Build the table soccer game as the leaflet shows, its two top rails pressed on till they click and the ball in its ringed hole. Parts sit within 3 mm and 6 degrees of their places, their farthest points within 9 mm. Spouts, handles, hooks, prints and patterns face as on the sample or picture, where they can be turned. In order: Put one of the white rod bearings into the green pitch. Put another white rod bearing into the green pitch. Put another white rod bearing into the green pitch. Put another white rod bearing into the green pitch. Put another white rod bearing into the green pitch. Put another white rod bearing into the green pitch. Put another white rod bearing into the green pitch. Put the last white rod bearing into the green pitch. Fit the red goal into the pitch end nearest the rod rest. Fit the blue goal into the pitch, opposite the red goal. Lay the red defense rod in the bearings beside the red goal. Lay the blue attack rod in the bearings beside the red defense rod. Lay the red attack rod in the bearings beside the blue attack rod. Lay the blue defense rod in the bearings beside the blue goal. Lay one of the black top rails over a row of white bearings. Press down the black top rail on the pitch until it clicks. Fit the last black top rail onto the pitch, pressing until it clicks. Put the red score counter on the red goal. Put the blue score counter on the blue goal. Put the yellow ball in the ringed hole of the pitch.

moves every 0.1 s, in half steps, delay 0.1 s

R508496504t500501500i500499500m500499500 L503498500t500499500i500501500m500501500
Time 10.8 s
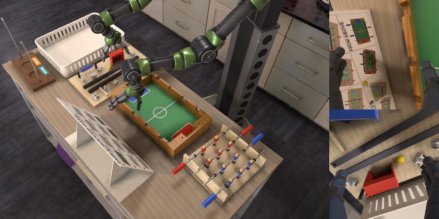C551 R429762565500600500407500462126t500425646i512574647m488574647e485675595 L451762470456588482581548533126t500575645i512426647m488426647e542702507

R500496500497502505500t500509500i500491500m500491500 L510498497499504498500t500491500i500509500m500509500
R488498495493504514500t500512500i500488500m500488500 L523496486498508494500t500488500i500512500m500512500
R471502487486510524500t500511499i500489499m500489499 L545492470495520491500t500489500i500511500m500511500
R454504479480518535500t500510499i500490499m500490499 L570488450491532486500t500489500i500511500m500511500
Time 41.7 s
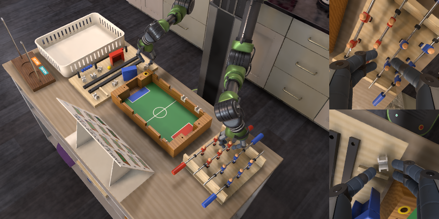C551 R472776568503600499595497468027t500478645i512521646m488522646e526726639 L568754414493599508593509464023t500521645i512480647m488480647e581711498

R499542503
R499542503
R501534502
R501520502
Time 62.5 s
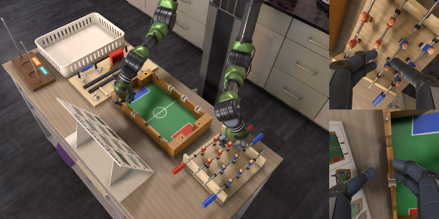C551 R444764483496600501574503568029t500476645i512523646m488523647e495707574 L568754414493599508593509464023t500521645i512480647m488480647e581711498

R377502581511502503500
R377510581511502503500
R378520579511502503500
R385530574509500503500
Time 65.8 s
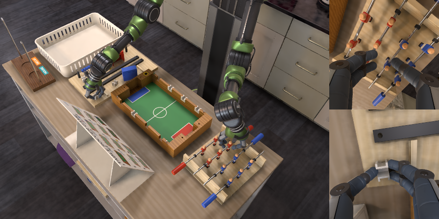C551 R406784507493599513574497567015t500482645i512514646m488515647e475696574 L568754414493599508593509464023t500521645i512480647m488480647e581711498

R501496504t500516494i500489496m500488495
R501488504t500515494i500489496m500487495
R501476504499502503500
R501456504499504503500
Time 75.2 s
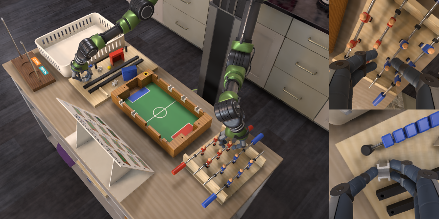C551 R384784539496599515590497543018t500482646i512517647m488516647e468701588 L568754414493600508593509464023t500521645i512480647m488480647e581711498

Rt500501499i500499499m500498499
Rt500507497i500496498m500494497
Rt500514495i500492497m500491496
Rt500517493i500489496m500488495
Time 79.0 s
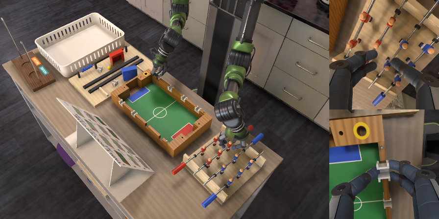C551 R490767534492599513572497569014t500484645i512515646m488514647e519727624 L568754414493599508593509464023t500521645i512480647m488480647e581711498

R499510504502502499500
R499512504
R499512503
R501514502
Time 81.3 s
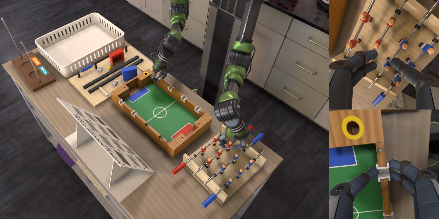C551 R490776535493599514573496568020t500481645i512517646m488517647e520727624 L568754414493599508593509464023t500521645i512480647m488480647e581711498

hold
Ri500502500m500503500
R501496502i500502500
R501488502
R499478503
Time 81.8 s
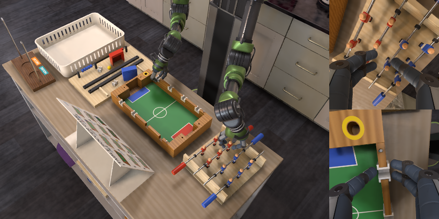C551 R490776535493599514573496568024t500479645i512520646m488520647e520727624 L568754414493599508593509464023t500521645i512480647m488480647e581711498

R495458506t500499500
R487442511498502501500
R465432522496508501500
R440430536497514503500
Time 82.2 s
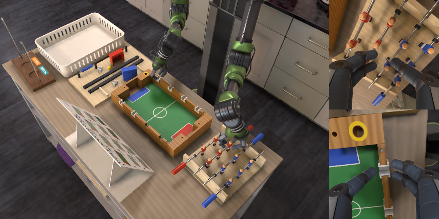C551 R489769535492599513573496568025t500478645i512520647m488521647e520727624 L568754414493599508593509464023t500521645i512480647m488480647e581711498

R413436549495520506500
R393446559496524508500
R378460566497526509500
R371472570495528510500
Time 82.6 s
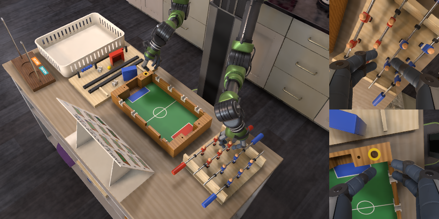C551 R475759542491599512580500560025t500478645i512520647m488521647e520727626 L568754414493599508593509464023t500521645i512480647m488480647e581711498

R370484573495528510500
R368492573495526510500
R369496575494526508500
R368498573494524508500
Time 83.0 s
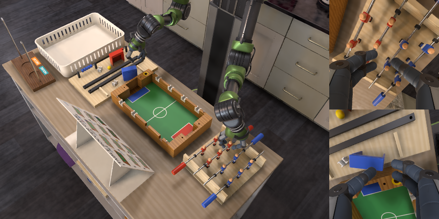C551 R454756553489599510588505547026t500478645i512520647m488521647e519727626 L568754414493599508593509464023t500521645i512480647m488480647e581711498

R372500572494524508500
R380500565494520508500
R402500554496516508500
R429500541498510507500
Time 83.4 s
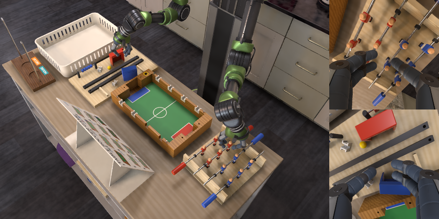C551 R433756564486599508593510535026t500478645i512520647m488521647e516727624 L568754414493599508593509464023t500521645i512480647m488480647e581711498

R459498523499506504500
hold
hold
R499500503
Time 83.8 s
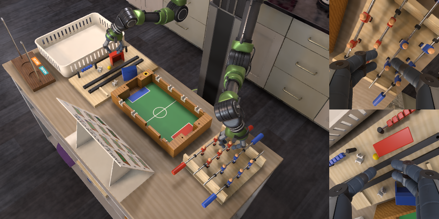C551 R426756568485598508594512531026t500478645i512520647m488521647e515727623 L568754414493599508593509464023t500521645i512480647m488480647e581711498

hold
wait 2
B500501500
B500506500
B500516500
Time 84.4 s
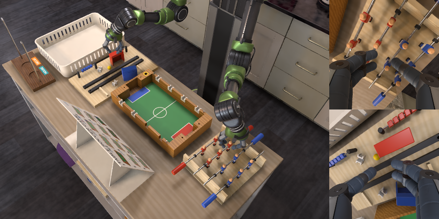C551 R426757568485598508594512531026t500478645i512520647m488521647e515727622 L568754414494600507593509464023t500521645i512480647m488480647e582711497

B500528499
B500539499
B500548499
B500554499
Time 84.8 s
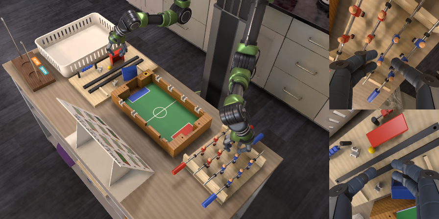C551 R435757559485599508594512531026t500478645i512520647m488521647e526727611 L576753405494600507593508463023t500521645i512480647m488480647e592711486

B500557499
B500557499
B500555499
B500551498
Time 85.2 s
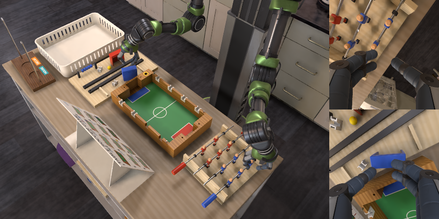C551 R453756541484598509594512531026t500478645i512520647m488521647e544727593 L594754386493599508593509463023t500521645i512480647m488480647e609711468

B500545499
B500537499
B500527500
B500516500
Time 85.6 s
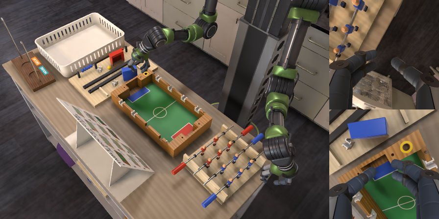C551 R466756528484598509594512530026t500478645i512520647m488521647e555727582 L606754373493599508592509463023t500521645i512480647m488480647e620711456

hold
hold
hold
hold
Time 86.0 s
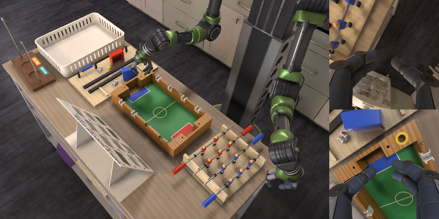C551 R467757527485598509595512530026t500478645i512520647m488521647e556727581 L607754372494600507592509463023t500521645i512480647m488480647e621711455

hold
hold
hold
hold
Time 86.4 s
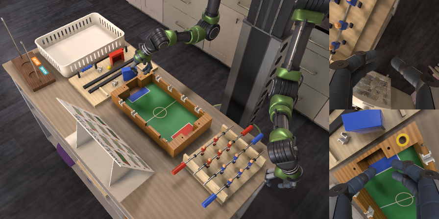C551 R467756526485598509595512530026t500478645i512520647m488521647e556727581 L608754371493599508592509463023t500521645i512480647m488480647e621711455

hold
hold
hold
hold
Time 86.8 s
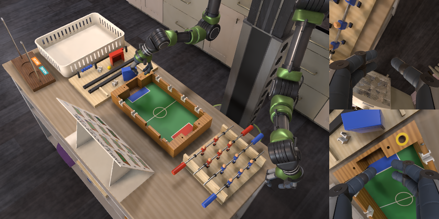C551 R467756527485598509595512530026t500478645i512520647m488521647e556727581 L607754372494600508592509463023t500521645i512480647m488480647e621711455

hold
R488498508498504501500
R470498518499508503500
R442500534497514503500
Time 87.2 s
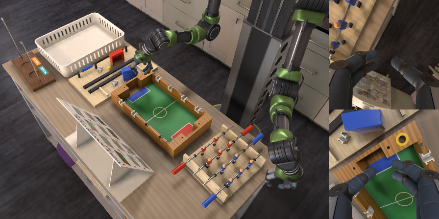C551 R466756527485598508595512529026t500478645i512520647m488521647e556727580 L608754371493599508592509463023t500521645i512480647m488480647e621711455

R415500549496520506500
R393500560492526507500
R381500568492528507500
R376504570492528507500
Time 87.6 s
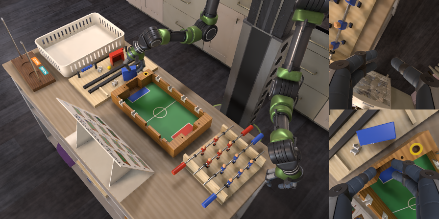C551 R452756534483598507597516518026t500478645i512520647m488521647e549726577 L607754371493599508592509463023t500521645i512480647m488480647e621711455

R376512570492526507500
R379528569492524507500
R381542568492524509500
R385552567494522508500
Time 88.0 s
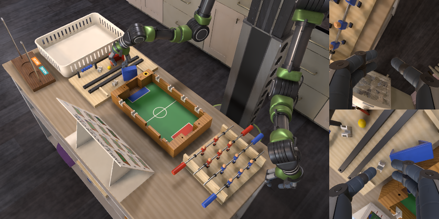C551 R432759545481598505598519503026t500478645i512520647m488521647e537723575 L607754371493599508592509463023t500521645i512480647m488480647e621711455

R386558565494520506500
R392560561494518506500
R398556556494516506500
R420546545496512506500
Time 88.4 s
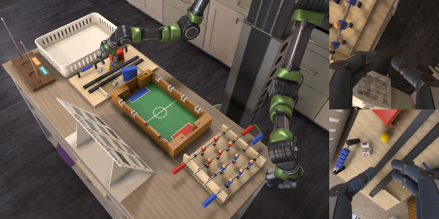C551 R413769555479598504597522491026t500478645i512520647m488521647e524719575 L607754372493600508592509463023t500521645i512480647m488480647e621711455

R444532533497508505500
R471518520
R487506511499502503500
hold
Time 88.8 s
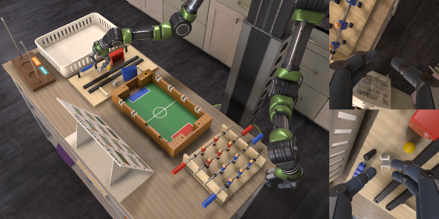C551 R404774560477597504596523486026t500478645i512520647m488521647e518716575 L607754372494600508592509463023t500521645i512480647m488480647e621711455

hold
hold
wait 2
R502506499500502500500
R504516499
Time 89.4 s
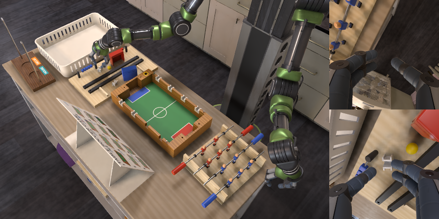C551 R404774560476597503596524486026t500478645i512520647m488521647e518716575 L607754372494600508592509463023t500521645i512480647m488480647e621711455

R504532499
R502542499500502500500
R502540499
R503532501
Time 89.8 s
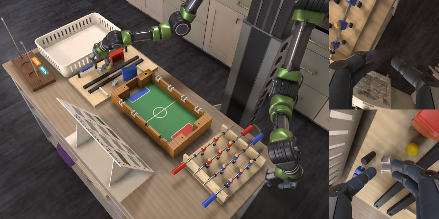C551 R404780560477597504596524484026t500478645i512520647m488521647e517715575 L607754372494600508592509463023t500521645i512480647m488480647e621711455

R503520501
hold
hold
hold
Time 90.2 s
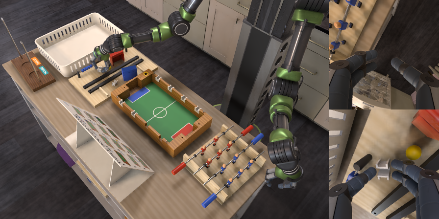C551 R404783560477597504596524484026t500478645i512520647m488521647e516715574 L607754372494600508592509463023t500521645i512480647m488480647e621711455

hold
Rt500505500i500495500m500494500
hold
Ri500495500m500494499
Ri500495500m500494499
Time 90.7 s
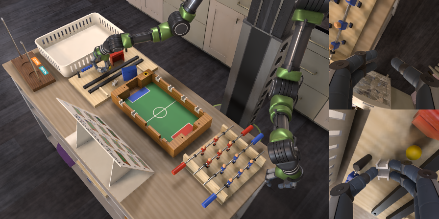C551 R404783560477597504596524484018t500481646i512517647m488516647e516715574 L607754372494600508592509463023t500521645i512480647m488480647e621711455

Rt500499500i500498500m500499500
Rt500506497i500496498m500495498
Rt500513495i500493497m500491497
Rt500518493i500489496m500487495
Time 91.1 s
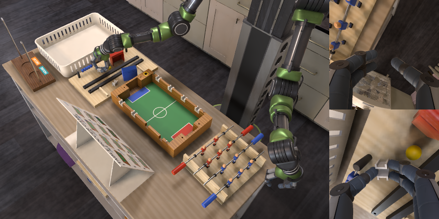C551 R404783560477597504596524484015t500482645i512515646m488515647e516715574 L607754372494600508592509463023t500521645i512480647m488480647e621711455

R503494501t500516494i500489496
R503484501m500487495
R506468494500498500500t500509497i500492497m500490496
R515450482500496500500
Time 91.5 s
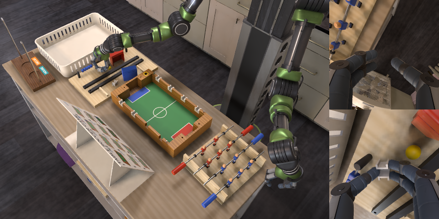C551 R404781560477597504596524484014t500484644i512515646m488515647e517715575 L607754372494600508592509463023t500521645i512480647m488480647e621711455

R531444460499490498500
R553446430499484498500
R570454406501478497500
R583460387501474497500
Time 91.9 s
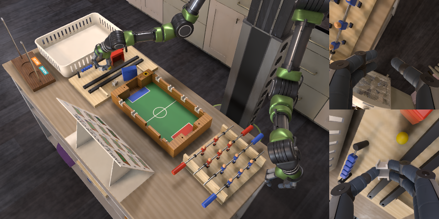C551 R411773550477597502597523492014t500483645i512515646m488515647e523718573 L607754372494600508592509463023t500521645i512480647m488480647e621711455

R589464378499470498500t500511496i500491497m500489496
R592466375499468496500t500513495i500490496m500488495
R594468375499468496500t500514494i500489495m500487494
R594468375499466498500m500487495
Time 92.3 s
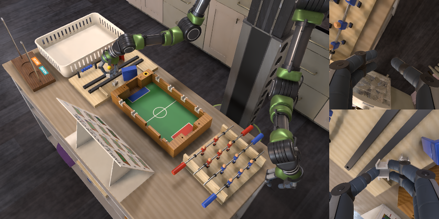C551 R425767530478598499597522508014t500484645i512514646m488515647e532721570 L607754371494600508592509463023t500521645i512480647m488480647e621711455

R592470375499466498500i500489496
R592472375499466498500
R592478375499466498500
R594486375499466498500t500512495i500490496m500488495
